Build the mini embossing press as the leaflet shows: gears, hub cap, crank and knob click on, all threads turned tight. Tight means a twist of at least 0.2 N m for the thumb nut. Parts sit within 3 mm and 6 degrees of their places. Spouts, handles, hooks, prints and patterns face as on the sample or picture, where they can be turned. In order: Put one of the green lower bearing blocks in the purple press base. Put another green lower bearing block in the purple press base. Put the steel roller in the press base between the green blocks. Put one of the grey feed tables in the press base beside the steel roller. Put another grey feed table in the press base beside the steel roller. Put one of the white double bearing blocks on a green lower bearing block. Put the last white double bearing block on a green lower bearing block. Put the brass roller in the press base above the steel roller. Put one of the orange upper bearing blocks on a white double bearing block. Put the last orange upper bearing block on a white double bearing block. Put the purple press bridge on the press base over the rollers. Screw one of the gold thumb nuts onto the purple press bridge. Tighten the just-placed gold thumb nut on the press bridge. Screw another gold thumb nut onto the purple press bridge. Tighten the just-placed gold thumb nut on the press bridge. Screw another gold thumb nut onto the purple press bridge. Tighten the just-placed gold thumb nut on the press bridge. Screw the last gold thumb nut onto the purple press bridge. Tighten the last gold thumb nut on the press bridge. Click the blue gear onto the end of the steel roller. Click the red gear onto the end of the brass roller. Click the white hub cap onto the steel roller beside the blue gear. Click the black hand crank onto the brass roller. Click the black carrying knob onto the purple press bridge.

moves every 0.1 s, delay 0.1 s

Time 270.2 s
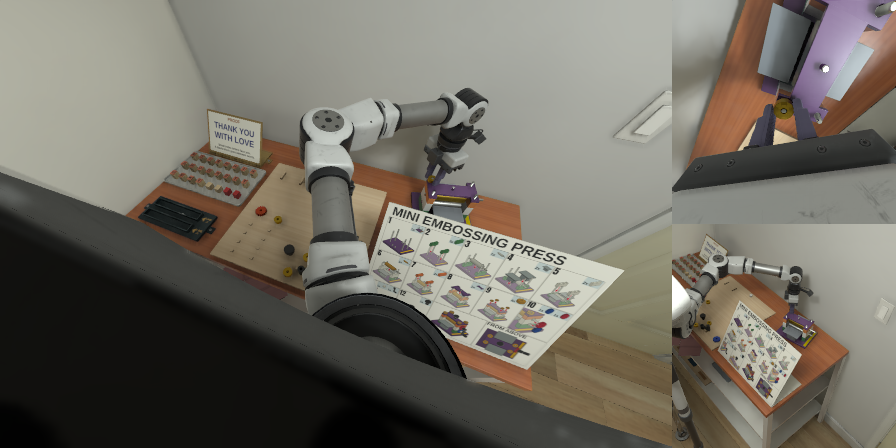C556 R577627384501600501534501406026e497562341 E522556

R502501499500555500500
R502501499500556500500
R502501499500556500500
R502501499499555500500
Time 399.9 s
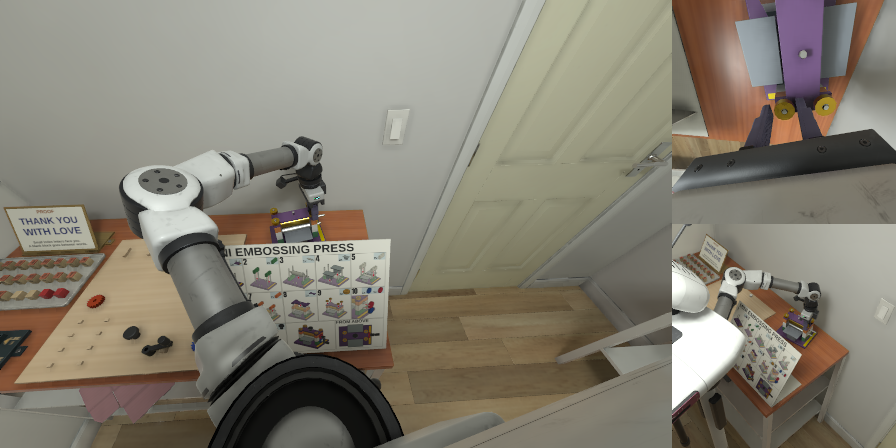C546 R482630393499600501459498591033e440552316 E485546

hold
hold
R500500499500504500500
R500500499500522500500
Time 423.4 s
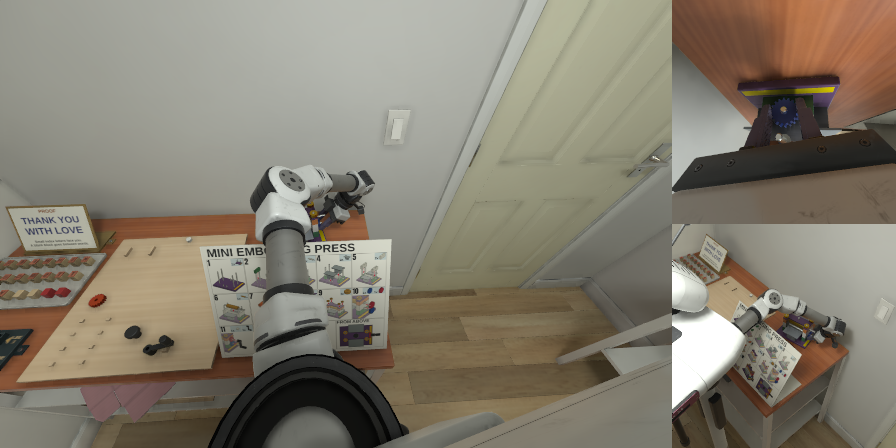C546 R485650402437578497530520407033e476566337 E485546

hold
R500500500
R498499499500500500500
hold
R498499500500500500512
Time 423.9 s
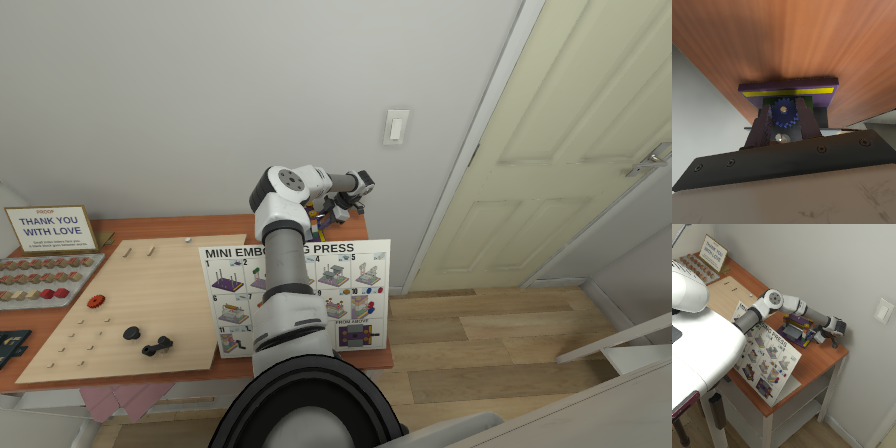C546 R485650401437578497529520406033e476565337 E485546

hold
R499500500
hold
hold
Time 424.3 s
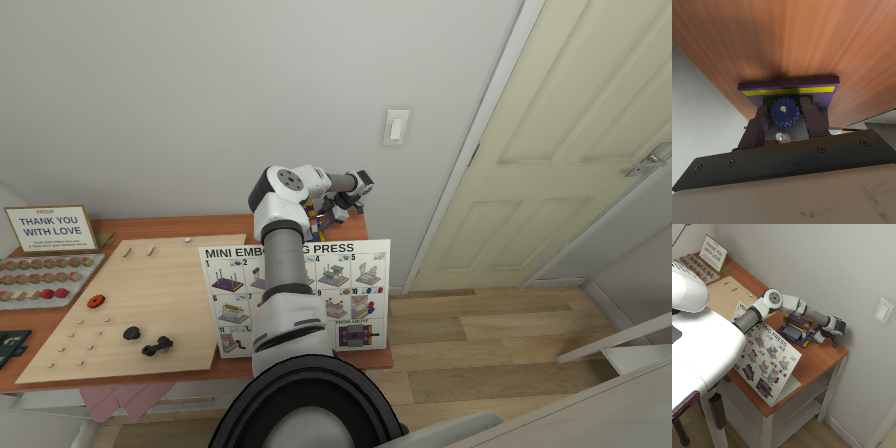C546 R484650402437578497529520407045e475565337 E485546

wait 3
R506493500
R510485501501499500511
R511472501
R507462500502498500500
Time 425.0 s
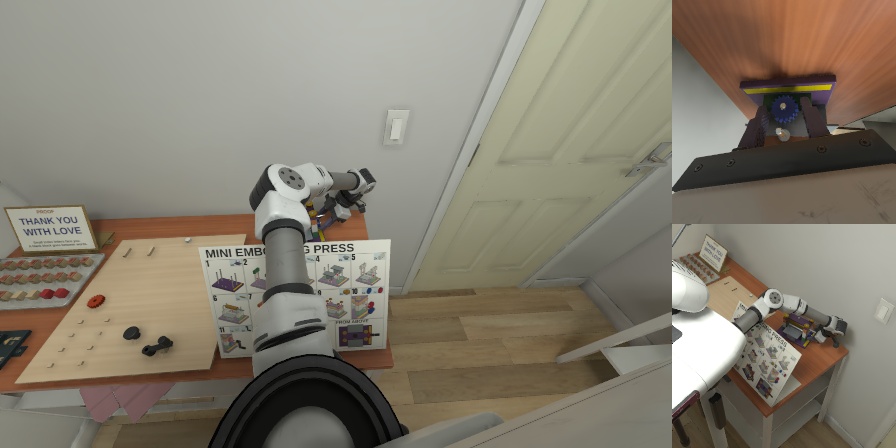C546 R486647402437578497530520407045e476564337 E485546

R502451500503498500500
R498445499504497500500
R490444497506495500500
R482448493508493500500
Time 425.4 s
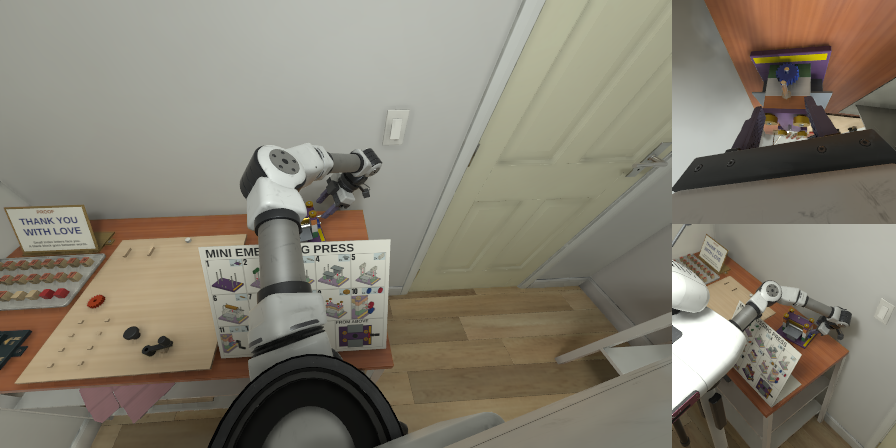C546 R488629402437578499532524409056e475552334 E485546

R470457488511491500500e466473477
R461467483513490499500e456480473
R452480479514488499500e448489469
R449489478515488499500e446498467
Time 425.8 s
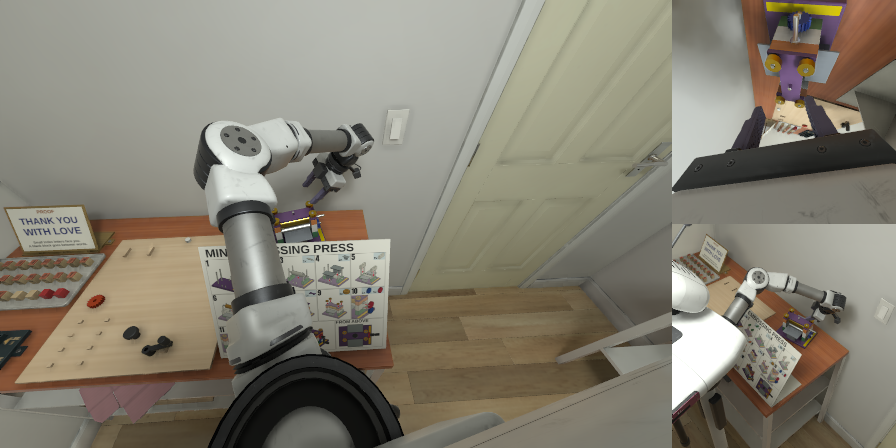C546 R477610397438578503543537418056e462540325 E485546

R448496477515488498500e447504465
R447499477515488498500e449509463
R447500477515488499500e453510461
R447501477515489499500e460506459
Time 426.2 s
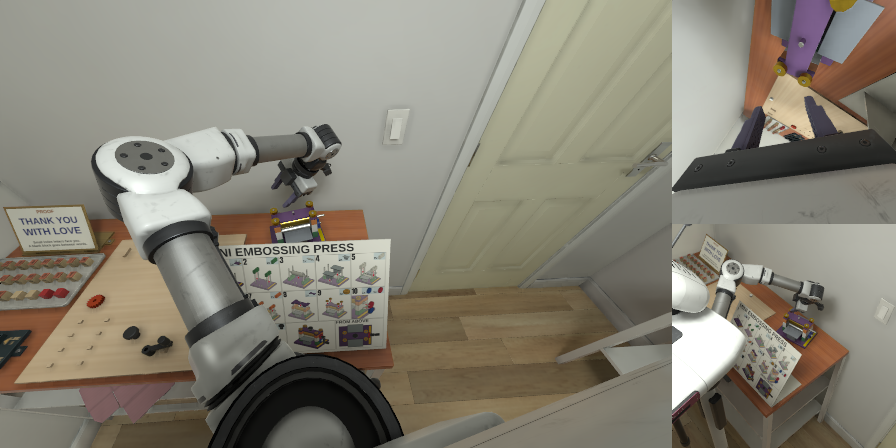C546 R455607387439578510556552436056e440541311 E485546

R447501477515489499500e462509456
R447500477515488498500e464515455
R447500477515488498500e468514454
R447499477515489498500
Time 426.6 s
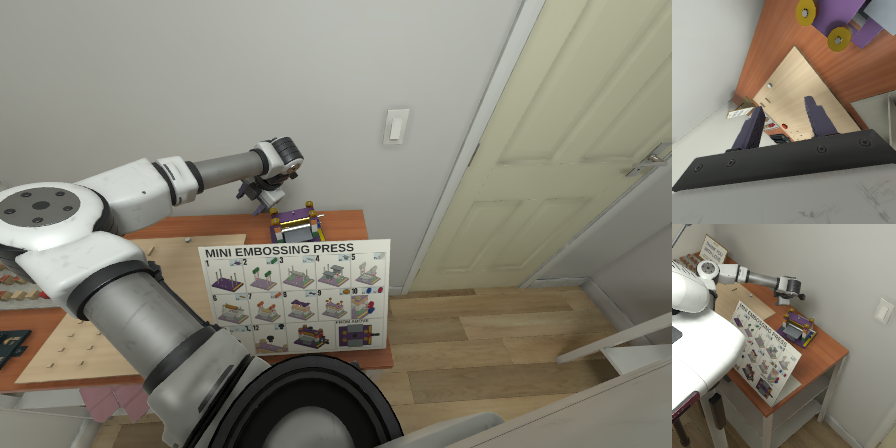C546 R434607378438577517566563459056e424545293 E485546

R447499477515489498500
R447500477515489497500
R447501477514489497500
R447500477514489496500
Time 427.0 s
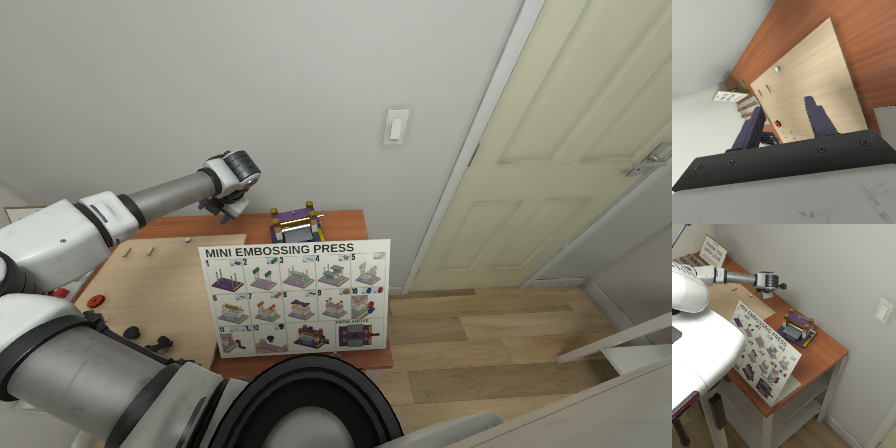C546 R412607368437574523573566484056e414549273 E485546

R448499477515489496500
R448500476515489495500
R448501476515489495500
R447500477515490495500
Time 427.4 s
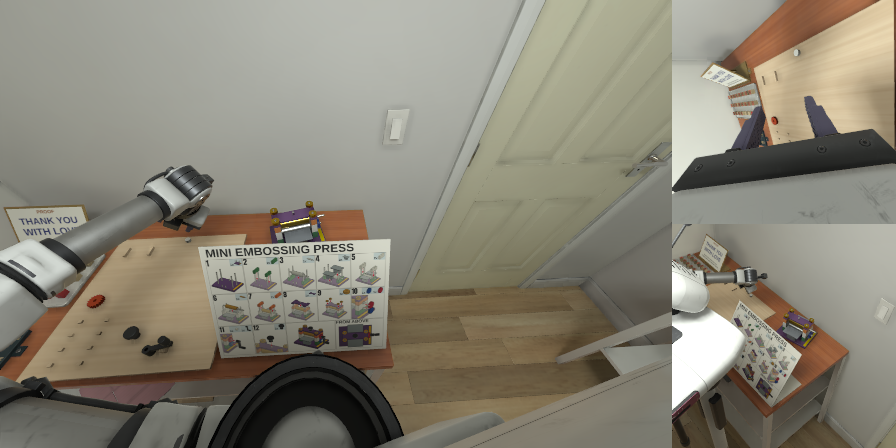C546 R390607358438573528578562510056e410554254 E485546

R447499478515490494500
R447500477515490494500
R448500477515490494500
R448500477515490494500
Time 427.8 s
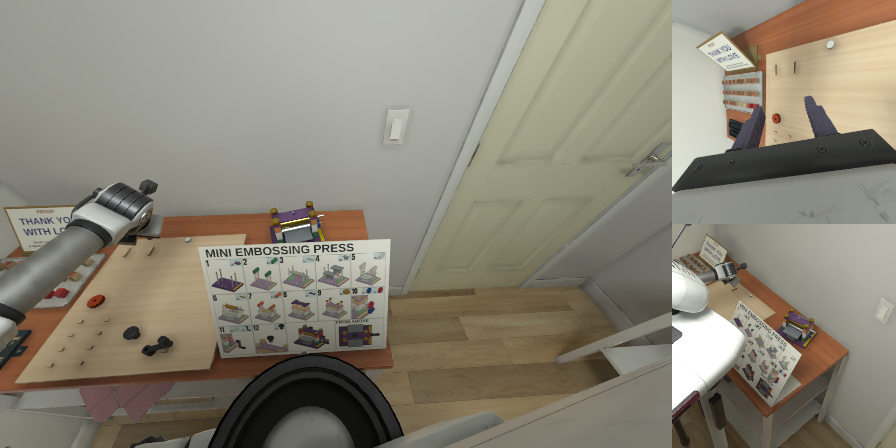C546 R368607348439571535579551534056e409562238 E485546

R448500477515490494500
R448501477515490495500
R448506477515489495500
R450513478515489494500
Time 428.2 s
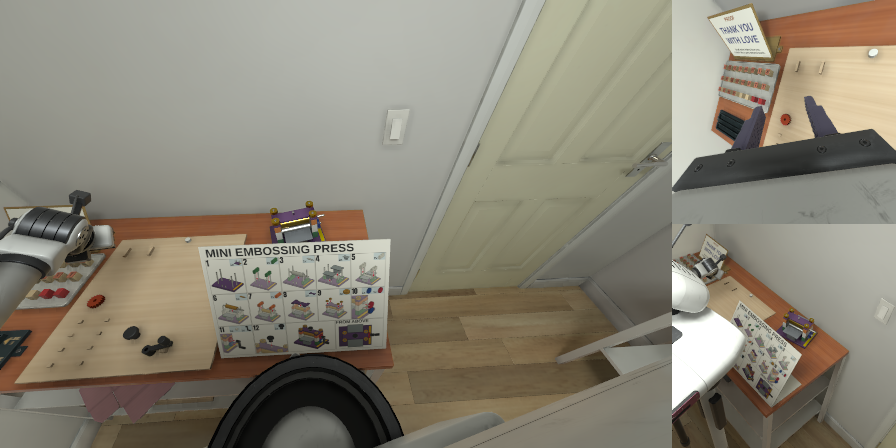C546 R347607339440568541576535554056e410571229 E485546

R456525481515490494500
R464536484514491494500
R475547489512492495500
R485552494510494496500
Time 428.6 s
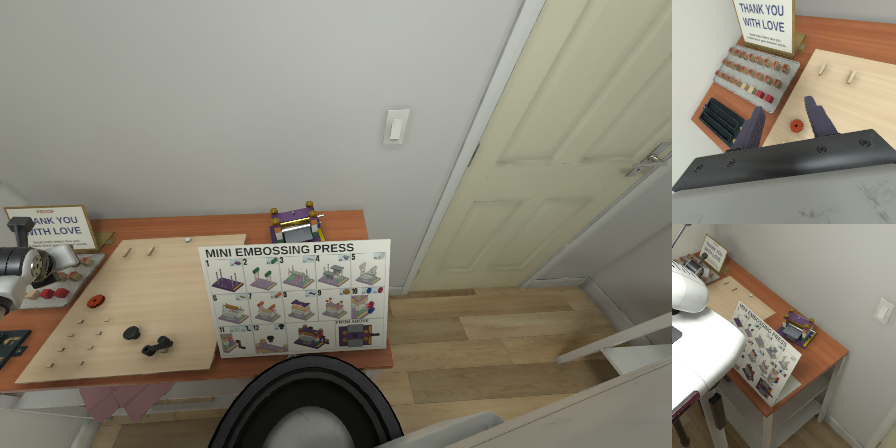C546 R328616330439564547570515570056e411583227 E485546

R494554498508495496500
R499549500506496497500
R501537501504498498500
R501524500502499499500
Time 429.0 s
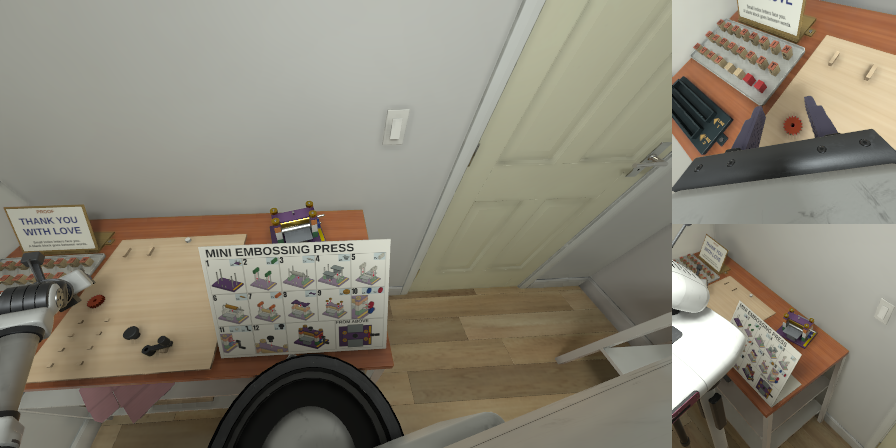C546 R324637329439562550565502576056e413598227 E485546

R500511500
R500504500
hold
hold
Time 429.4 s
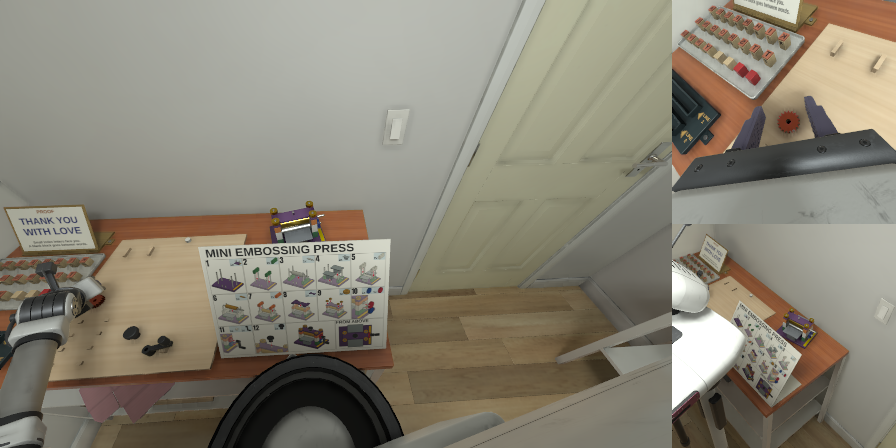C546 R324644329439562550564500577056e414602228 E485546

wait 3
R500507499
R501514498500499500500
R501520498
R500520499
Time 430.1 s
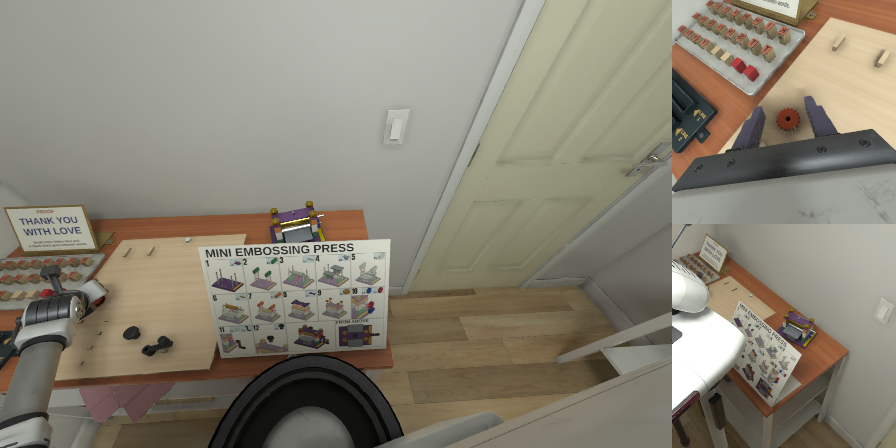C546 R324647328439562550563500577056e415604228 E485546

R500518500e502506502
R501515500
R500509500
hold
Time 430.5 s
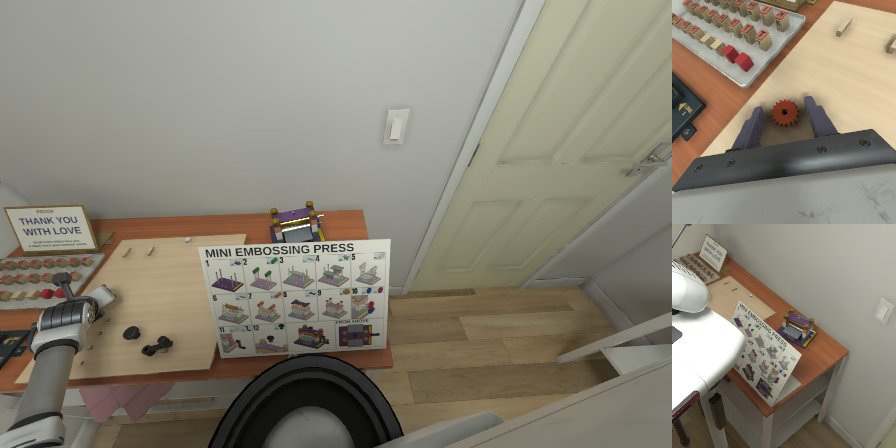C546 R324654328439562550563500578056e415607229 E485546

hold
R500499500500500500466
hold
hold
hold
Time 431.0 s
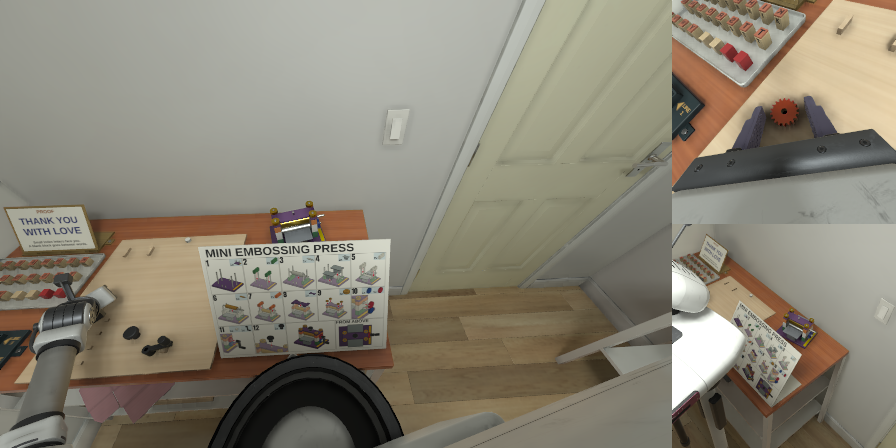C546 R324654328439562550563500578048e416607229 E485546

hold
hold
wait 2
R500492500
R502483502
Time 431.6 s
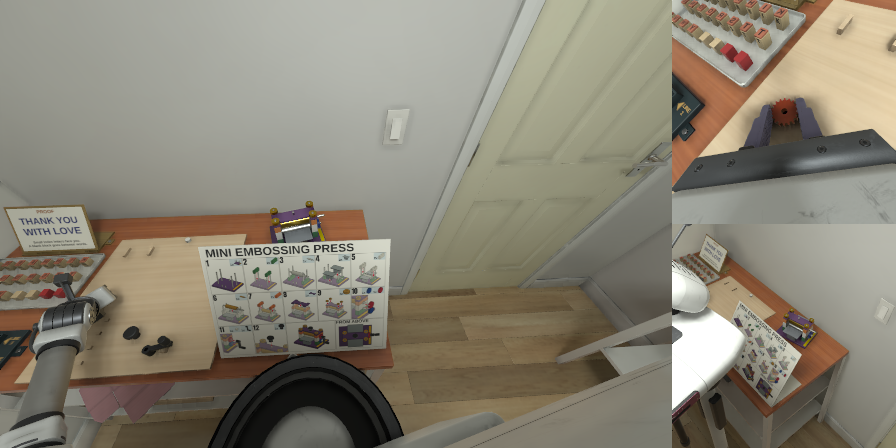C546 R324654328439562550563500578034e416607229 E485546

R508472509497502502500
R516465517494504504500
R521459523492505505500
R523457524491505504500e490470508
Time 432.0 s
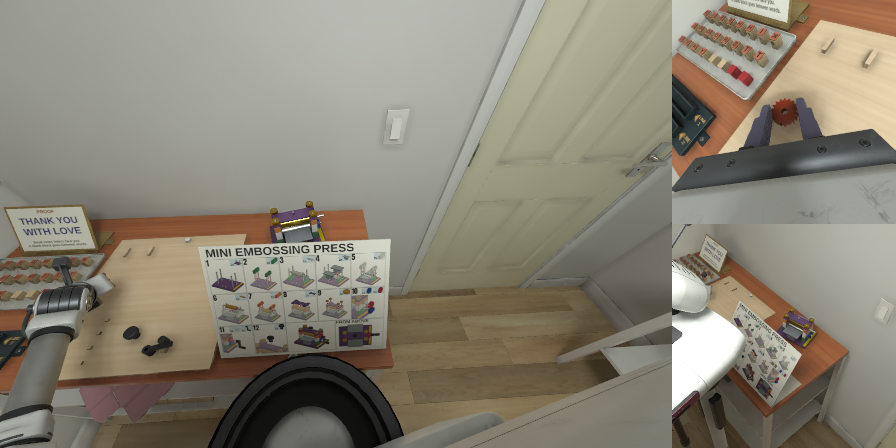C546 R329642333438562548566507575034e414602229 E485546

R527458526490506505500e489466512
R531462526489507505500
R536468527488508505500
R539473527487509506500
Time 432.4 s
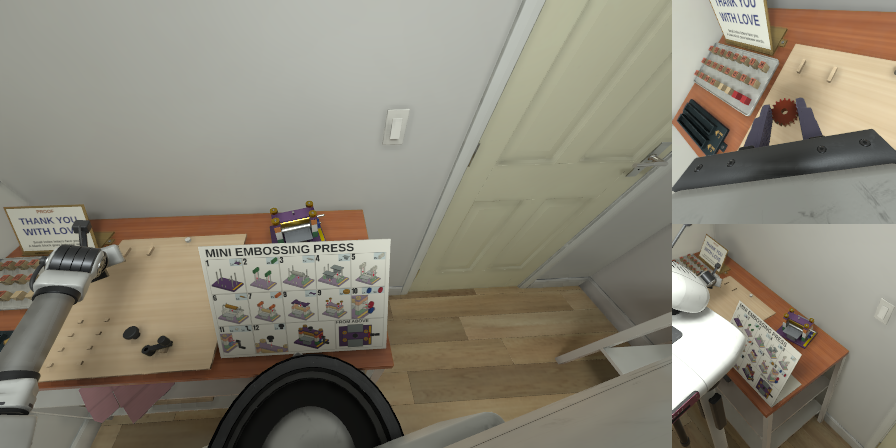C546 R340626343438565544571522567034e410590233 E485546

R544480527486509506500
R547487526486509506500
R550493524486510505500
R551497523485510505500
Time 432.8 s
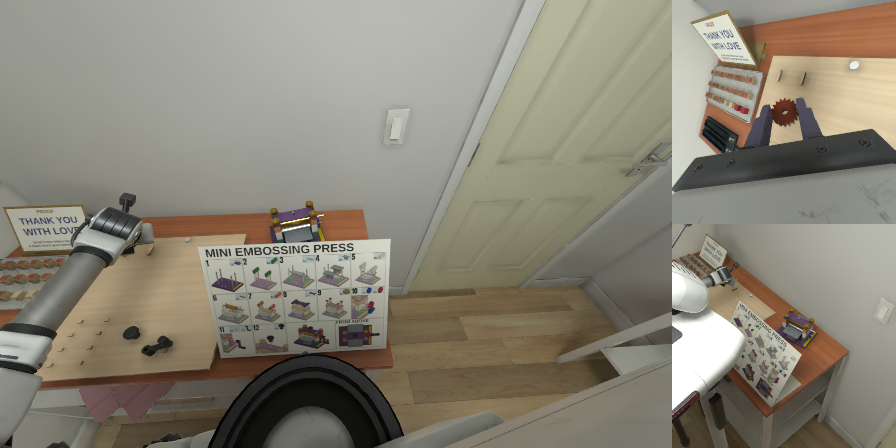C546 R359618355438568540576540551034e408579241 E485546

R551500523485510506500
R551500523485510506500
R551501523485510505500
R551500523486510505500
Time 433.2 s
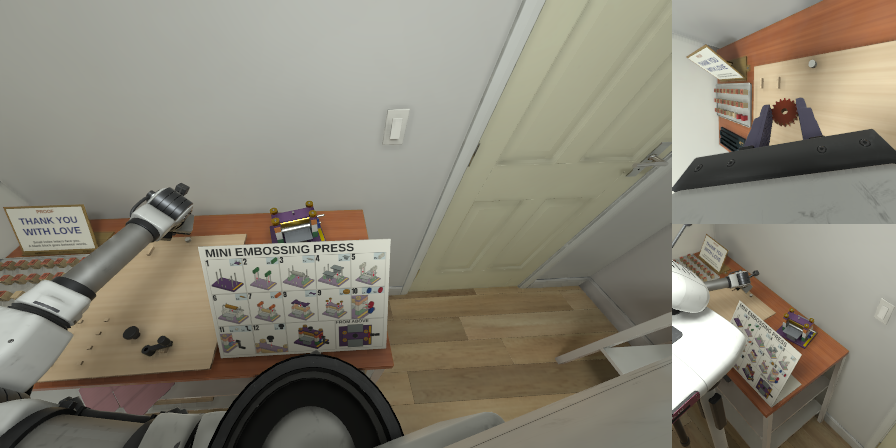C546 R380618364437570534578555530034e407572253 E485546

R551500523486510505500
R551500522485510505500
R552500522485510505500
R552500522485510505500
